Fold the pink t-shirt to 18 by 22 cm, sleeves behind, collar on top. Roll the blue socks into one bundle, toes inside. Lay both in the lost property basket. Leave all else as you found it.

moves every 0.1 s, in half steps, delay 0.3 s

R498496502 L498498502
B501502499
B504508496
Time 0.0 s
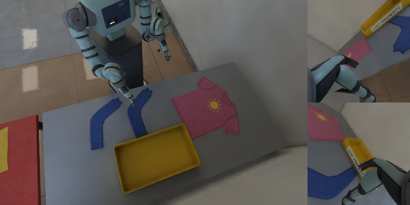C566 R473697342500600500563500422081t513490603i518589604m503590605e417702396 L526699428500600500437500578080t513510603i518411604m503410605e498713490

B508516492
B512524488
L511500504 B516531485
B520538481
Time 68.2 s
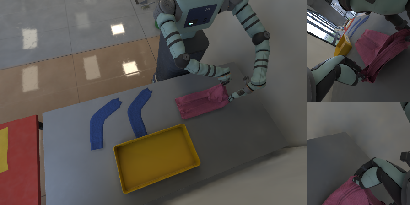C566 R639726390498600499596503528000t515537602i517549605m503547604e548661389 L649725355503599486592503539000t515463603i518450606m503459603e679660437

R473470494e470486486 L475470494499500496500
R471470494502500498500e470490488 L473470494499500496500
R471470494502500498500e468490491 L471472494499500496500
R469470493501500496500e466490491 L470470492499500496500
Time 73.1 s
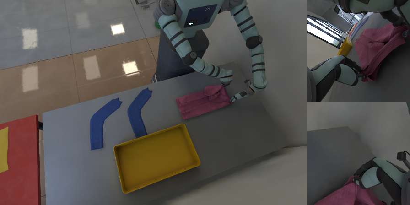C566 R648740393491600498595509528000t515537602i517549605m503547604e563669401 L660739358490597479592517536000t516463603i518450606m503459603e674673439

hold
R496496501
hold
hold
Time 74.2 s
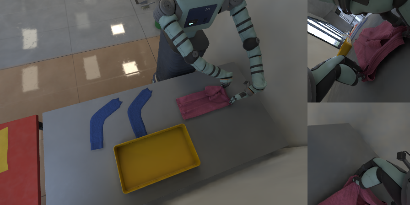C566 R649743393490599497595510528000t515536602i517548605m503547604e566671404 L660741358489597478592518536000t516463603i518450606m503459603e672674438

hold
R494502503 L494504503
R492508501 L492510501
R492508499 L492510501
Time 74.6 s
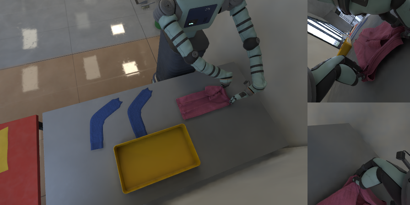C566 R648743393490599497595510528000t515536602i517548605m503547604e565671404 L660741358489597478592518536000t516463603i518450606m503459603e672674439

R492504501i499480490m501491496 L492506503
R494500503t501518492i500484493m501494497 L494502503t500482491i498518492m501502498
R498498502t499504499i500493498m501498500 Lt498496499i499509497m500497501
Rt497494502i498500500m500501501 Lt498506502i501502499m500493502
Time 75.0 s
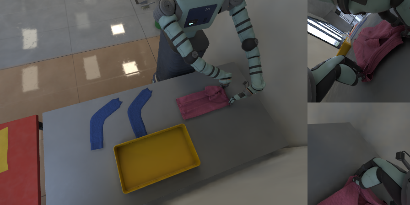C566 R647745393490599497595510528000t515537602i517549605m503547604e565672404 L659744358489597478592518536000t516463603i518450606m503459603e669675437

Rt496493502i497501500m500502500 Lt497508502i505501500m500492503
Rt497493502i498501500 Lt496509501m500492502
Rt498493501i499502500m500503500 Lt497508501i502500500m500495501
Rt498492500i500503500m500504500 L499494504t498509501i501497500m500496500
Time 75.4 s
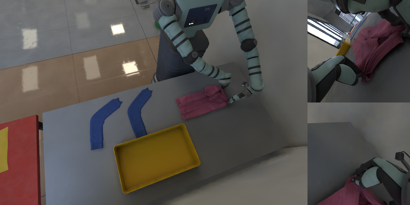C566 R648745393490599497595510528002t514534604i518548605m503548606e565672405 L659745358489597478592518536000t515465604i517450606m503455604e668675436

R499498504m500502500 L501496506t500504501m500498500
R503498504t499491500i501505500m500505500 L501496506t500504500i499494500m500496500
R503496504t500494500i500503500m500502500 L501496506t501499499i499497500m500499500
R503496504t501491499i500507500m500507500 L503494506t501504499i499493500m500494500
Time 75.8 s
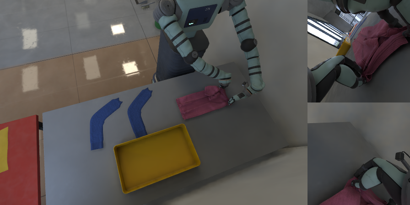C566 R648745393490599497595510528011t512527605i517550605m503551605e565672405 L659745358489597478592518536011t512474605i519451605m503449606e668675437

R503496504t501495500i500503500m500503500 L503494506t501500500i500499500m500499500
R501496504t501492499i500508500m500507500 L503496506t500506500i500494500m500493500
R501496504t501499500m500504500 L503496506t500502500i500498500m500498500
R501498504t501497500i500511500m500508500 Lt500508500i500493500m500493500
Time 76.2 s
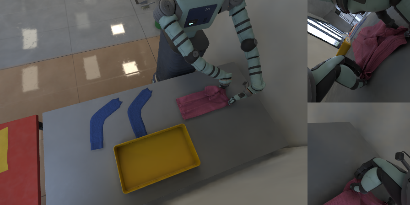C566 R649745393490599497595510528023t511519604i518554605m503555605e567672406 L661745358489597478592518536018t512476604i518445605m503446605e668675437

R501496504i500510500 L501494506t500510500i500493500m500493500
R501486504i500510500 L503486506
R500476502i500507500 L501476506t500507500
R498462502i500499500e488474476 L499464508t500501500
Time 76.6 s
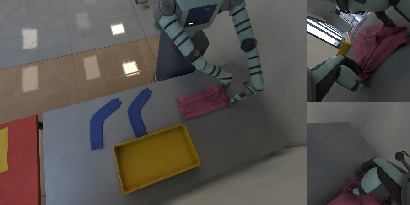C566 R650745394490599497595510528034t513515604i518561605m503561605e569672408 L662745359489597478592518536027t513480604i518440605m503440606e668675436

R497452505i500496500e485470468 L500454510
R495452505e486472474 L498452510t500498500
R495456505500502500500e489476479 L497456509500498502500
R492462503500512498500 L497462509502490502500
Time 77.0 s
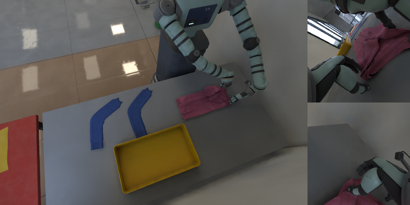C566 R651740394490599497595510528042t513513604i518569605m503566605e566667403 L663739360490597478592518536041t512489604i518434605m503434606e677673442

R488468502499520496500 L495468509504482499500m500501500
R482472503499524496500t500501500i500499500m500499500 L493470509506478499500
R474472502499524496500 L494470511506476499500
R466472501501524496500 L492470511504476499500
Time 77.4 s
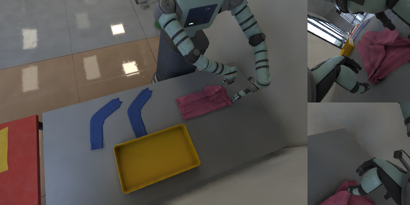C566 R650732394491599497596510524041t513513604i518566605m503566605e564663398 L663732361490597478590518539040t513487604i518434605m503434606e683671446

R460474502502524498500 L492472513504478499500t500499500i500501500
R454476501502524498500 L492474513506478501500
R449478500502524498500 L492474513506478499500
R443478499501524496500 L490476516506478499500
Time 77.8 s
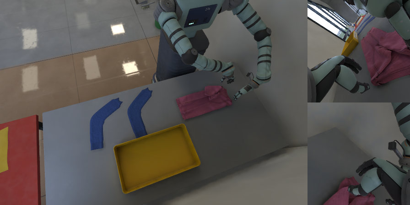C566 R644726394493600498600507504039t513513604i518565605m503565605e554653389 L662725363495598481581515557039t513487604i518434605m503435606e692664453

R437480498499526496500 L489478518506478499500
R431482499500526498500t500505500i500497500m500498500 L489478518506476499500
R427484497502524498500t500500501i500500501m501500500 L489478518504476499500
R421486498502524498500t500504500i500498500m500499500 L489480520504476499500
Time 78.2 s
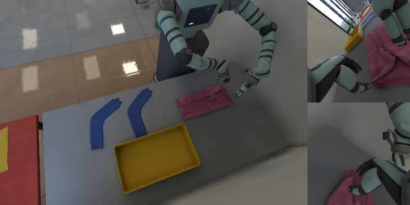C566 R633722394496600499599504486039t513514604i518565605m503565605e542650383 L661721366498599485570512571038t513486604i518435605m503435606e696656455

R418488496500524498500t500499500i500501500 L487482520506478501500i500501500m500501500
R414490495500524498500 L485484521506478501500t500499500
R417494497500522498500 L487486520506478499500
R447496500500514498500 L492490513504486499500
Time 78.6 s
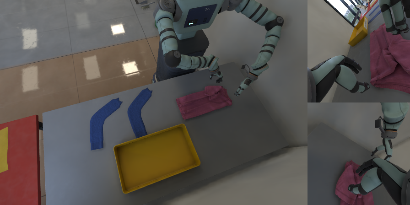C566 R617719393498600500595501467036t513516605i518564605m504564605e526650380 L659717370502599488556509582038t513486604i518435605m503435606e699648457

R482498501m500501500
Ri500499500
hold
hold
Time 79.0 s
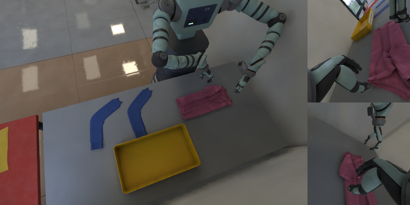C566 R603718392501600499589499455037t513515604i518565605m503564605e514652381 L657715373503600492545506589037t513486604i518436605m503436606e699646458

hold
hold
R498498502
L498498500
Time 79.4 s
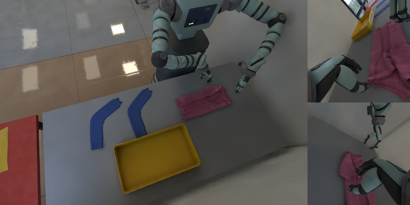C566 R604718392500600499589500455037t513515604i518564605m503565605e515651381 L657715373503600492545506589037t513486604i518436605m503436606e699646457

hold
hold
hold
B500496500
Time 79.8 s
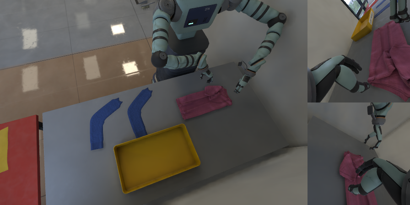C566 R604718392500600499589500455037t513515604i518564605m503565605e515652381 L657715373503600492545506589037t513486604i518436605m503436606e699646457

B500485500
B500470500
B500456500
B500448500
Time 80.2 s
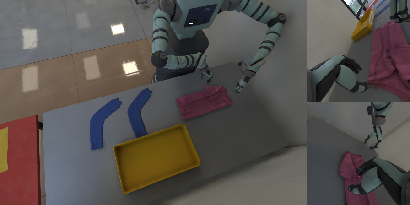C566 R602718392500600499589500455037t513515604i518564605m503565605e512652380 L656716373502600492545507589037t513486604i518436605m503436606e697646456

B500446499
B500450499
B501460500
R513498506500500502500 B501474500
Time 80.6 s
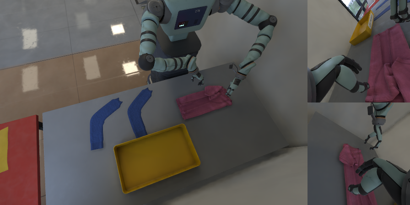C566 R580718384501600500589499455037t513515604i518564605m503565605e491652373 L633715365503600492546506589037t513486604i518436605m503436606e676646449

hold
hold
R507496507
hold
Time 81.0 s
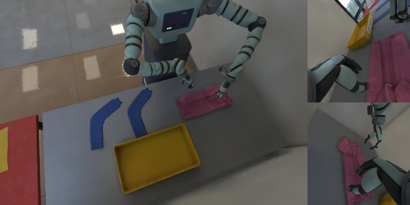C566 R568718380501600500589500455037t513515604i518564605m503565605e481652369 L621715361503600492545506589037t513486604i518436605m503436606e666646446

hold
hold
hold
hold
